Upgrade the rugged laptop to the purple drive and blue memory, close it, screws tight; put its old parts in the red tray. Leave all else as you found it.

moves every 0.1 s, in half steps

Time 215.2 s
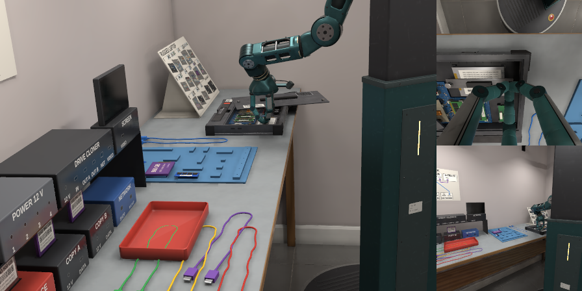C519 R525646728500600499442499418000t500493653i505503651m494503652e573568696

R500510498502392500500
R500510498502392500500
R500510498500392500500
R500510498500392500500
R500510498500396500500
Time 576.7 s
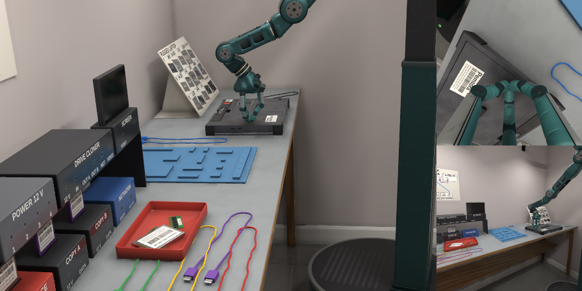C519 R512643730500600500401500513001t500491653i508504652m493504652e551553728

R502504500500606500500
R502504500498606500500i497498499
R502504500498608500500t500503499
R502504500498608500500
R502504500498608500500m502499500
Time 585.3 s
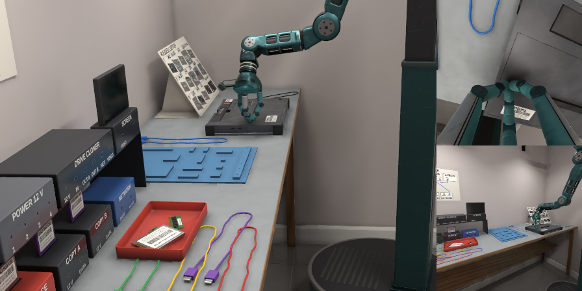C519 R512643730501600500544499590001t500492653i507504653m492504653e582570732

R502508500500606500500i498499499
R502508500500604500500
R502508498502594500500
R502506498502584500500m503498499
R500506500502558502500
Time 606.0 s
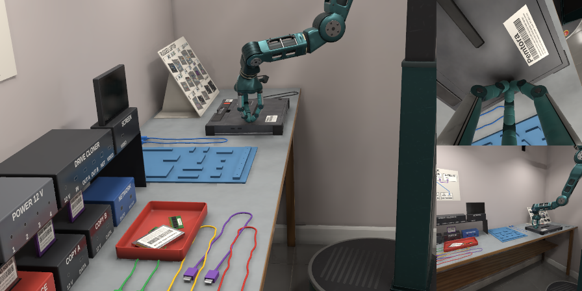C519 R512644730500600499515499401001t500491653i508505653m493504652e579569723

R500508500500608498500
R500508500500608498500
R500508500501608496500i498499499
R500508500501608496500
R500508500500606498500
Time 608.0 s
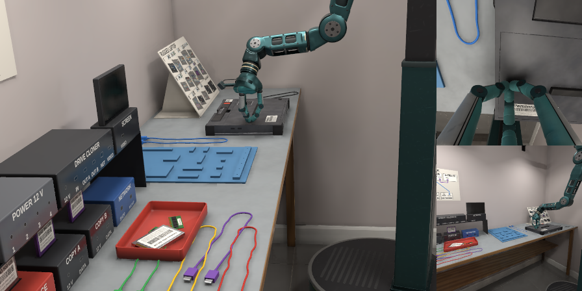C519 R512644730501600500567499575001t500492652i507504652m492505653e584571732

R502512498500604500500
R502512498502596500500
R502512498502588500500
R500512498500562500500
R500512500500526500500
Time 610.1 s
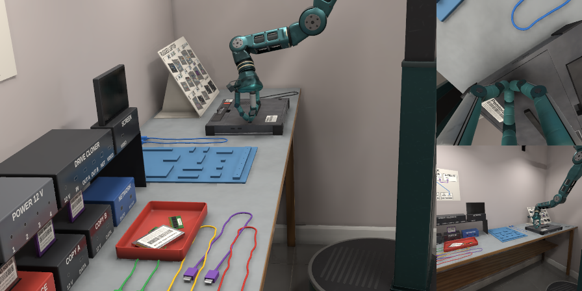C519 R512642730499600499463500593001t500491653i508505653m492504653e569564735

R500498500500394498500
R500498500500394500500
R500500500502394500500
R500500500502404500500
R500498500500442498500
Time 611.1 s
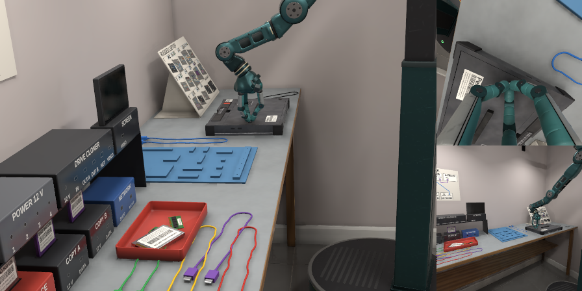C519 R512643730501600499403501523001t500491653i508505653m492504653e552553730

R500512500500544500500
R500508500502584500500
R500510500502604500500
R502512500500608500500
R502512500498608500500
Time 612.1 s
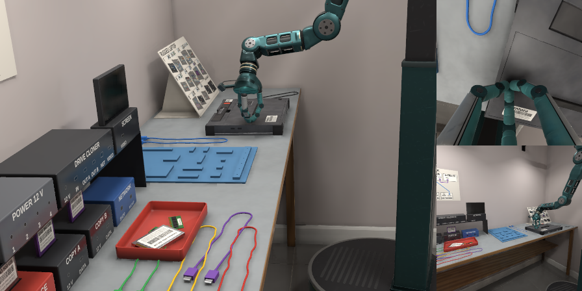C519 R512644730501600500547500588002t500491653i508505653m492505653e580569733

R502514500502608500500
R502514500502606500500i497498499
R502514500502598500500
R502514500500588500500
R502514500500568502500
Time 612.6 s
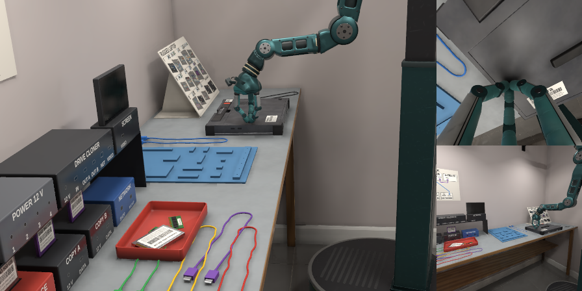C519 R512644730501600499598500519003t500492653i508505653m491505653e592573728

R502514500502536500500m503498499
Ri496498499m504498499
Rt500502499
Ri496498498m505497498
R502506498
R502490498m506497498
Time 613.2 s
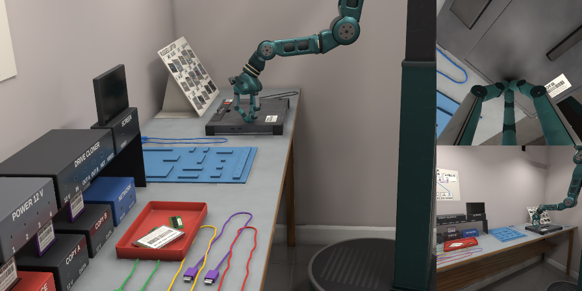C519 R512644730500600500600500509002t500491653i508504653m491505653e593573728

R502472500i496498498
R500458500t500501499i498499499m503498498
R502460500i499500500m501500499
Rt500501500
R500496500t500501500m500500499
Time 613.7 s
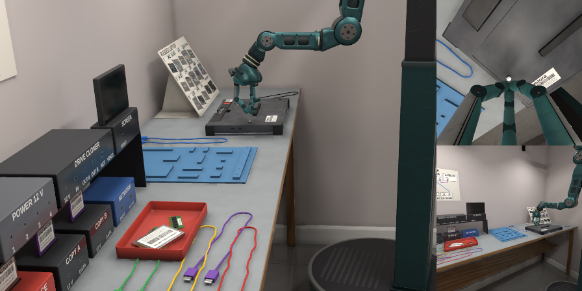C519 R512636730501600500600499509001t500491652i508504653m492504653e595573728

R498500500m501500500
hold
R500504500500484500500
R500512500498448500500i499500499
R500516500498420500500
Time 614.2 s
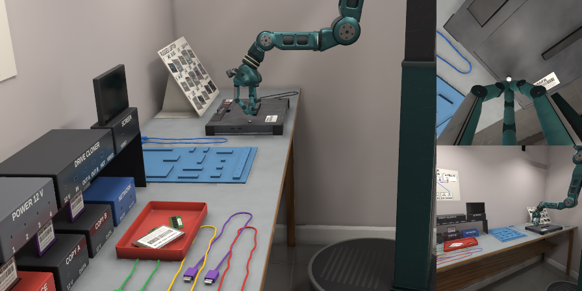C519 R512637730501600500598499520001t500491653i508504653m492505653e594573728

R500520502500404502500
R500520502500398502500
R498516500498396500500
R498512500498394500500
R498508502498392500500
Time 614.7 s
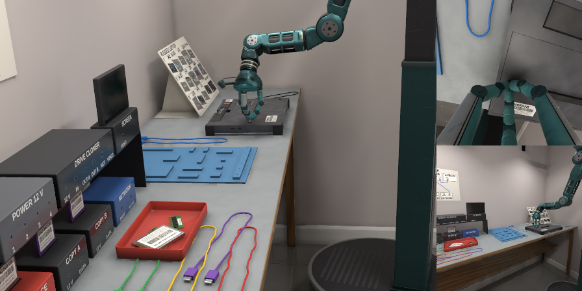C519 R512642730501600500534500594001t500491653i508505653m492505653e581569733

R498506502500394500500
R498506502500394500500
R500510500500402500500
R500510498498440500500
R500512498500486498500
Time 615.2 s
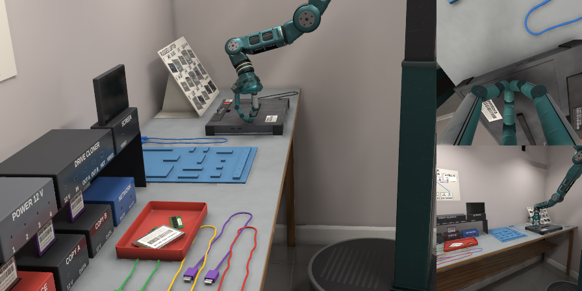C519 R512644730500600499450501587001t500492653i508505653m492505653e563561735

R502514500500542498500
R502516500500586500500m501499499
R502518500502604500500t500499500
R502516500502608498500
R500516500500610498500m502499499
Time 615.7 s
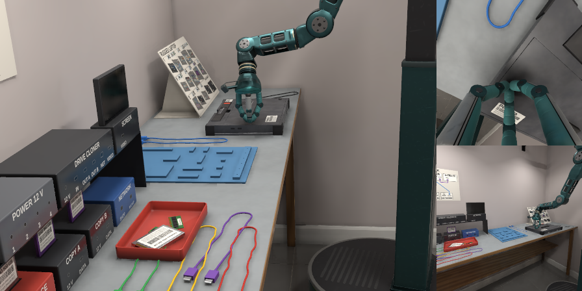C519 R512644730500600500508500600002t500492652i508505653m492505652e576568734

R500516500500610500500i498499499
R502514500502610500500t500504498i493496496m507496496
R502514500502608500500t500505498m508495496
R502514500500600502500
R504514501500590502500
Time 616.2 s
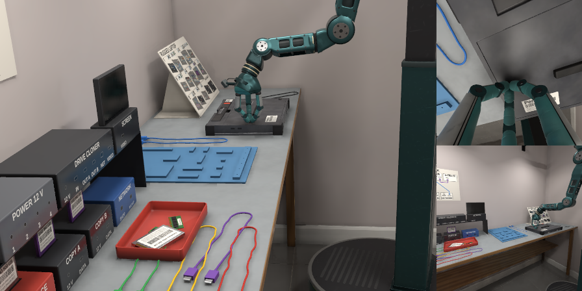C519 R512644730501600500592499540001t500492652i508505652m492505652e591572729

R502514500500570500500
R500514498500536500500
hold
R500516500
hold
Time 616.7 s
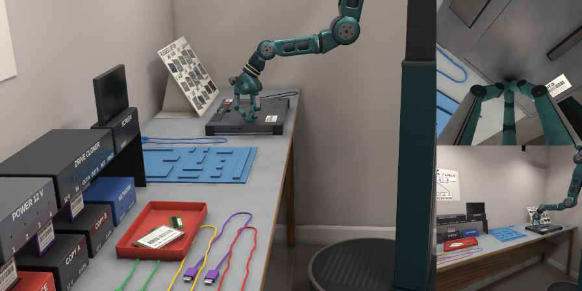C519 R512644730500600499599500510000t500492652i507504651m492504652e593573728

R500508500
R500492500500502500500
R500474500t500505498i493496497m507496496
R500456500t500505497i492496496m508496495
R500458500t500506497i491495495m509495495
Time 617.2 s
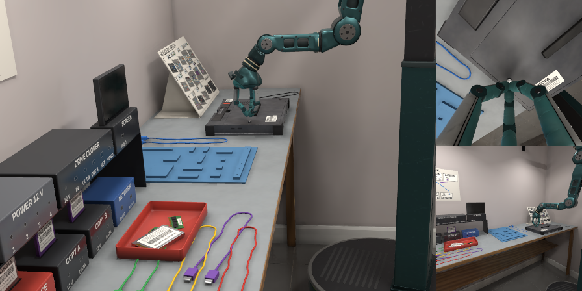C519 R512638730501600500600500510000t500492652i507504652m493504652e595573728

Rt500499501i501500501m500500501
R500496500
R498500500
hold
hold
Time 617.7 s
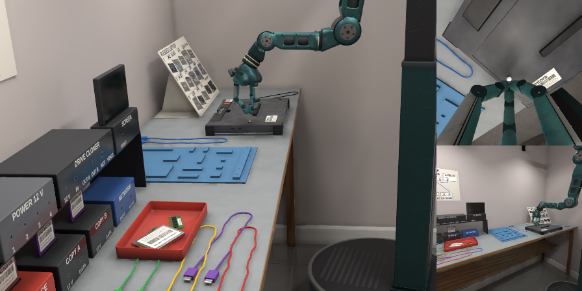C519 R512636730501600499600500510002t500491653i508505653m492504653e595573728

R500506500500464500500
R502514500500426500500
R500516500500408500500
R498516500500400500500
R496512501498394502500
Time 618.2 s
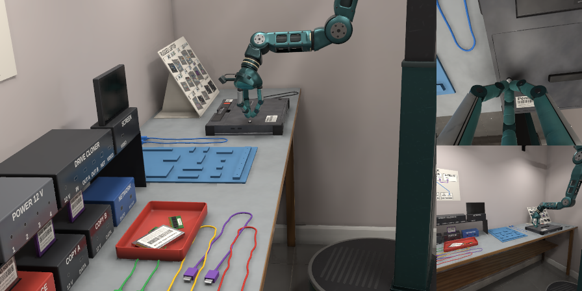C519 R512640730501600500566499575002t500491653i508505653m492504653e589572730

R498510502498394502500
R500508502500394500500
R500508500500394500500
R498504500498394500500
R498502500500394498500
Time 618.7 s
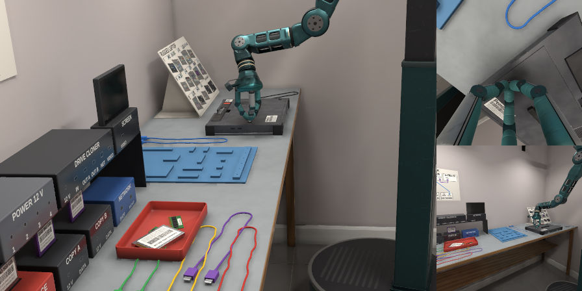C519 R512642730500600500472500596002t500491653i508505653m492504653e571565734

R498500502500394498500
R500500500500394500500
R500498500500396500500
R500498500500394500500
R498498500500394500500
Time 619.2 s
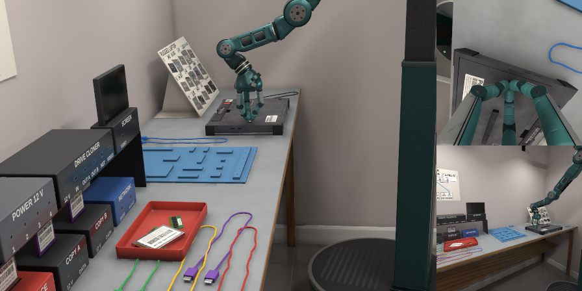C519 R512642730500600499404500528002t500491653i508505653m492504653e555556731

R500500498500394500500
R500500498500394500500
R500500498502396500500
R500500500502396500500
R500500500500394500500
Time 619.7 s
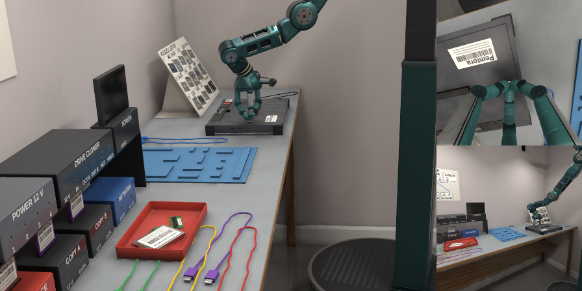C519 R512642730501600499425500434002t500491653i508505653m492504653e558558724

R500500500500394500500
R502502498500394502500
R502502498500394502500
R502500500500394502500
R502500500500394502500
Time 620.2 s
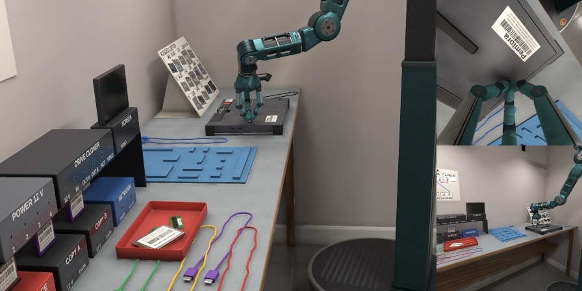C519 R512642730501600499506499400002t500491653i508505653m492504653e576568722

R502500500500396502500
R500502500500396502500
R500504500498394502500
R500506500498400502500
R500506500498410502500
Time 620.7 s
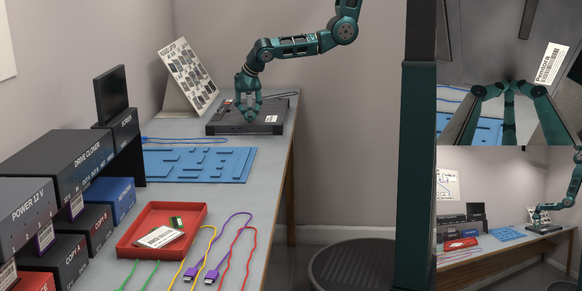C519 R512642730502600500591499458002t500491653i508505653m492504653e591572726

R500506500498422502500
R500502502499454504500
R500500502500486502500
hold
hold
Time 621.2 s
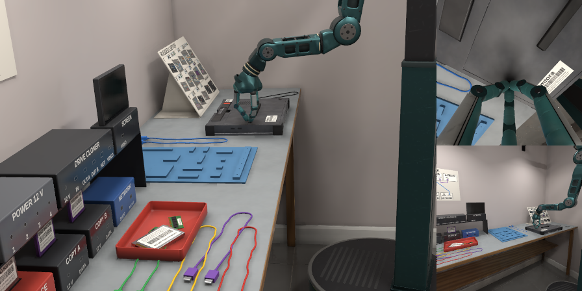C519 R512643730500600500599500485002t500491653i508505653m492504653e594573727

R502506500
R502512500500506500500
R502510500500534500500
R502510500500564498500
R500512500500584498500
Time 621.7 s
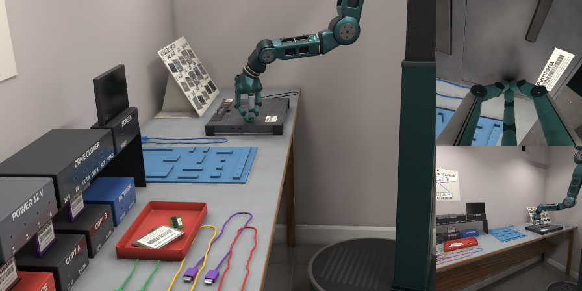C519 R512644730500600499589499454001t500491653i508505653m493504652e593573726

R500510500500598498500
R500510500502606498500t500502499i498499499
R500510502502608498500
R502510502502608498500
R502510500500608498500
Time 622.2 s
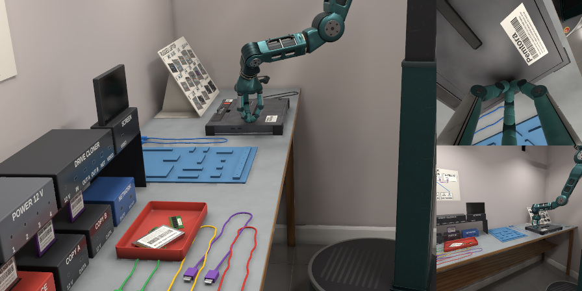C519 R512644730499600499511499401002t500491652i509505653m492505653e579569722

R500508500501608496500i497498499
R500508500501608496500m501499499
R500508500501608496500
R502508500500606498500i496498499
R502508500500606498500m502499499
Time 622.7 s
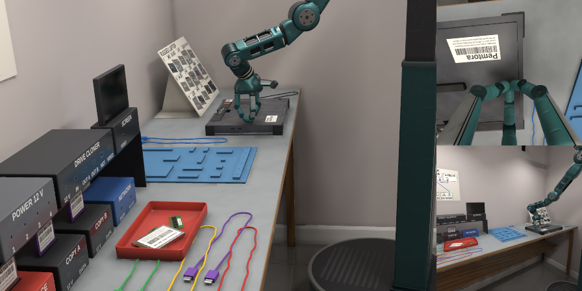C519 R512644730499600500422499437002t500492652i509505653m492505653e559559723

R502508500500608498500
R502508500498608498500i496497498
R500508500498608498500
R500508500500608498500t500502500i495497498m503498499
R502508500500608498500
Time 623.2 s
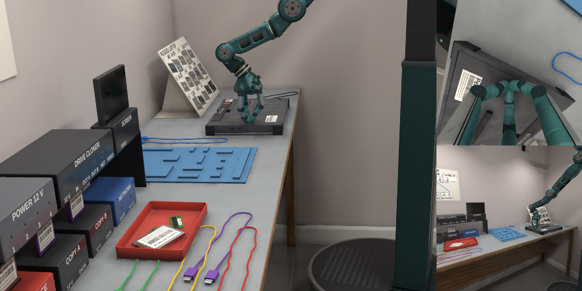C519 R512644730500600500403500523002t500491652i508505653m492505652e550552730

R502510500498608500500i495497498
R502512500498608500500t500502500
R502514500500608500500
R502516500500608500500i495497497
R502516500500608500500m503498499
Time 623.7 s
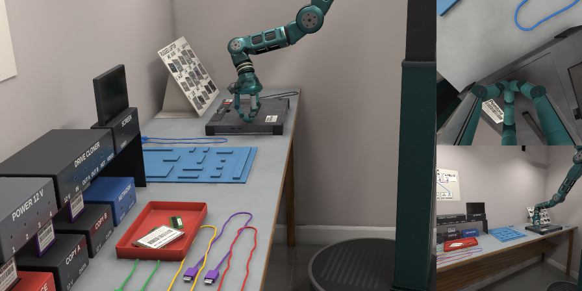C519 R512644730500600500477500597001t500492653i507504653m492505653e566563735

R502518500500608500500
R502518500500608500500
R502518498500608500500
R502518498500608498500m504498499
R502518498500606498500
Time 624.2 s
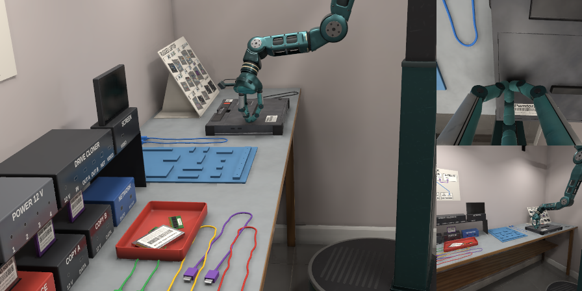C519 R512644730501600500570500572000t500492653i507504652m492504653e585571731

R502518498500602500500
R502518498502594500500t500501499
R500518498502584498500i496498498m504498498
R500518498500556500500
hold
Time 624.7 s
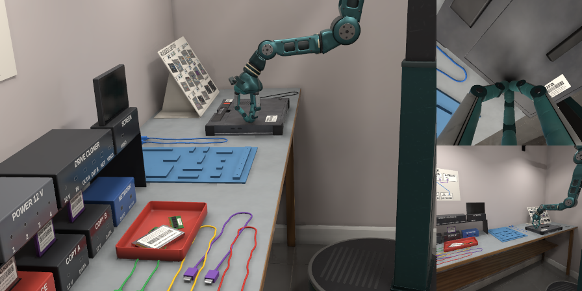C519 R512644730500600499599500512000t500492652i507504652m492504652e594573728

hold
hold
R498500500
R498482500
R498464500i498499500m502499500
